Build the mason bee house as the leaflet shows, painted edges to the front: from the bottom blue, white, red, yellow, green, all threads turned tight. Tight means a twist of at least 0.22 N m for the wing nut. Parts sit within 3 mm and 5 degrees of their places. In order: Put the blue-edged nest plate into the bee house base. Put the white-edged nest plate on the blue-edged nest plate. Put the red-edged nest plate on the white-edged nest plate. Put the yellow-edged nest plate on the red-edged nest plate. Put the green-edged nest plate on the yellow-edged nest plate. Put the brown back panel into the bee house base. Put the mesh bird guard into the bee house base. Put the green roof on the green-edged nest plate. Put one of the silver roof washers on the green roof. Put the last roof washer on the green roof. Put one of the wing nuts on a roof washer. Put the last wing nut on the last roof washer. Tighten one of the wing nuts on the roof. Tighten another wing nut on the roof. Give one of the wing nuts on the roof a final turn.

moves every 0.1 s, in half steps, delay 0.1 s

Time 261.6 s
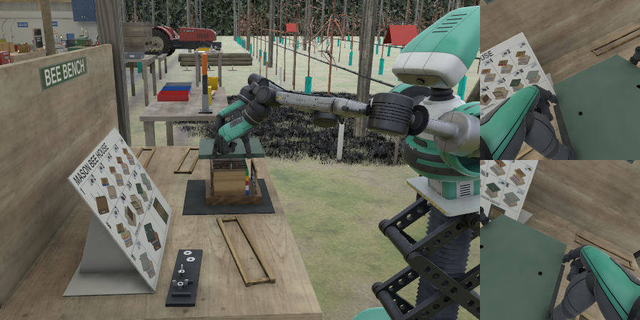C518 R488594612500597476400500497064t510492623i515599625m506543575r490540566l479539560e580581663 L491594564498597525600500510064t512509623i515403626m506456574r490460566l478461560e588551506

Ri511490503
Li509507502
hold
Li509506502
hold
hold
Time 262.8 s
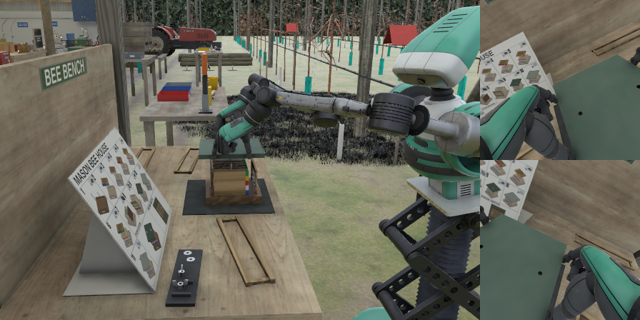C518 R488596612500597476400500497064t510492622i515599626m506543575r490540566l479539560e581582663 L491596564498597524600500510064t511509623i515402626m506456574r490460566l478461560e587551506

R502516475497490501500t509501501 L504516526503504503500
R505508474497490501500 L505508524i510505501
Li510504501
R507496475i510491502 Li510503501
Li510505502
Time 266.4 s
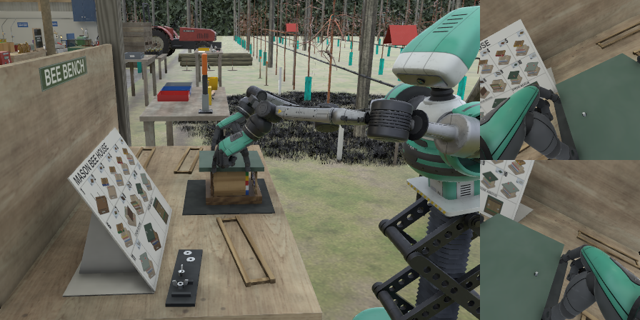C518 R486605613499597475400499496061t515493623i521595627m506543575r490540566l479539560e582586664 L490605562496597522599501513062t516508623i521407627m506456574r490460566l478461560e587554505

Ri503496500 Li502504501
Ri502497500 Li501503501
Lt505498501
Ri502497501 Lt505498500i501501500
R502498490i501497501 L504500511503502499500i500500499
R502502490499496497500 L502504510502502496500t505498500i500499499
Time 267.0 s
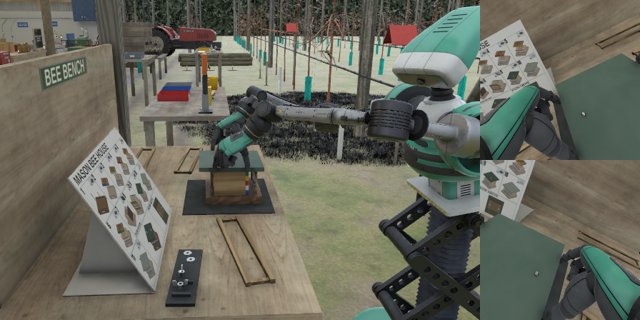C518 R486605613500597475400499496061t515493623i520595627m506543575r490540566l479539560e582586664 L490605562496597523599501513062t515508623i519406627m506456574r490460566l478461560e587554505

R502502490i500497500 L500504509t505498501
Ri500497500 Lt506498501i499500500
Ri499498500 L503496508502500501500t506497501
Ri499498500 Lt506498500i499501500
Li498501500
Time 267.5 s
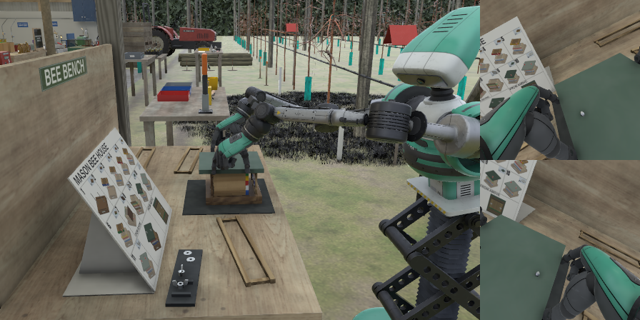C518 R486606613501597475400500494060t514493623i516594626m506543575r490540566l479539560e582586663 L490606562498597523599500512061t514506624i517405626m506456574r490460566l478461560e587555505

Ri500498501
Ri500498501 Lt507498501i499501500
Lt507498501i500496500
Li500493499
R502498496i500499500 L501498503t507498501i500492498
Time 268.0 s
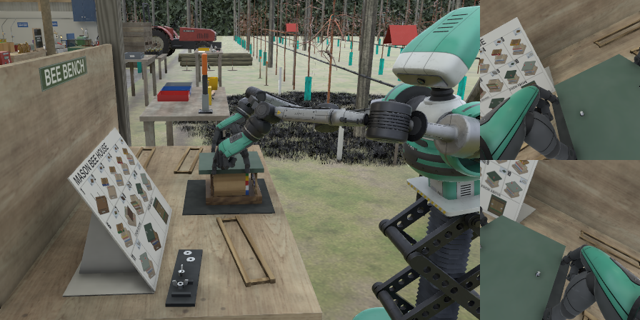C518 R486606612501597475400500494060t514494623i515593627m506543575r490540566l479539560e581586663 L490606563498597523599500512062t513506624i515401626m506456574r490460566l478461560e587555505

R502500505i500501500 L502500496t507499500
R501500513 L503500488i500496499
R499498526i500505499 L503498477t505499501
R499492532i500508498 L503490469t502499501
R499474532t498497501i500508498 L502472466t498503500
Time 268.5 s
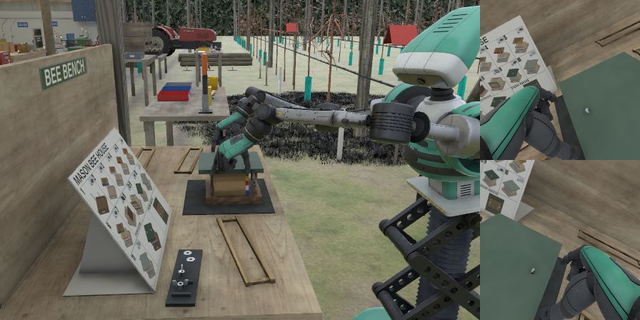C518 R486606617501597475400500494062t518493623i515598626m506543575r490540566l479539560e582586665 L491606558497597523599500512063t519505624i515397625m506456574r490460566l478461560e588555502

R498454530t497497501i500506499 L503454469t496505500
R499440526t497497500 L503442473t496505499e511472490
R500442520 L503442479e509476495
R501464512 L502462490t499501500e505486498
hold
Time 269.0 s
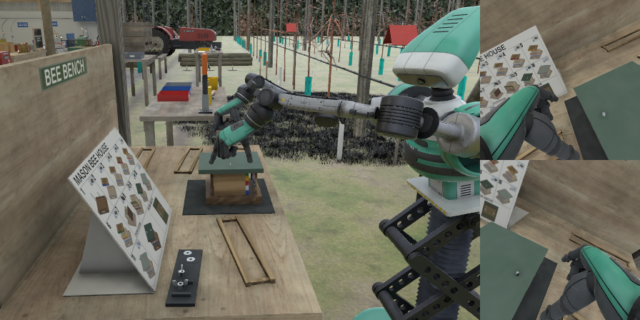C518 R485593623501597475400500494068t515489623i515602625m506543575r490540566l479539560e582580665 L491593552497597523599500513069t515510624i515397625m506456574r490460566l478461560e590550499

hold
hold
hold
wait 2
R502496501
hold
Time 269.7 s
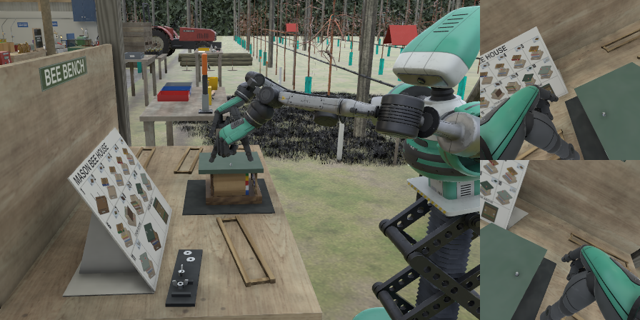C518 R485593623501597475400500494068t515489623i515602625m506543575r490540566l479539560e582580665 L491593552497597523599500512069t515510624i515397625m506456574r490460566l478461560e590550499

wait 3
Lt500501500
Li500498499
Lt500502499
hold
Li500496499
hold
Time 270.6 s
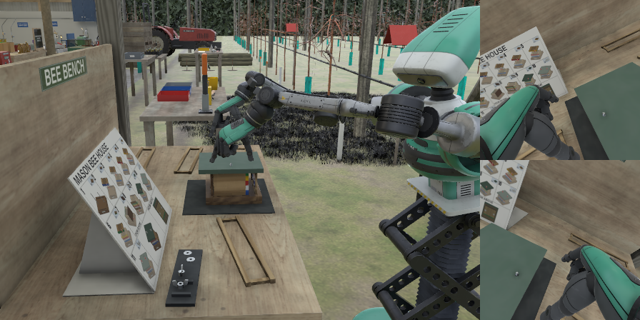C518 R485593623501597475400500494068t515489623i515602625m506543575r490540566l479539560e582580665 L491593552497597523599500512070t515512623i515398625m506456574r490460566l478461560e590550499

hold
hold
hold
L536496474496502500500
L571492449492502499500
L588488434491502500500
